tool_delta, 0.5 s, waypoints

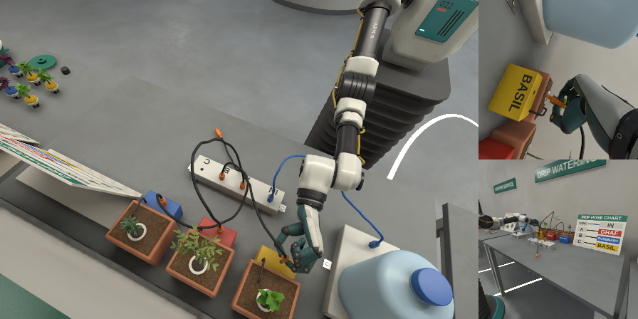R 144 555 94, -74 44 -52, 57 -1 -82, 3, tips 20 33 107, 18 58 107, 6 46 62, -10 43 56, -22 42 51. Base. Camera 681, 7 83 55, 100 -9 0

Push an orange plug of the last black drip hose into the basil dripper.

R499499499500500500497t501513494i503487492m500500500r500500500l501500500 B500500500
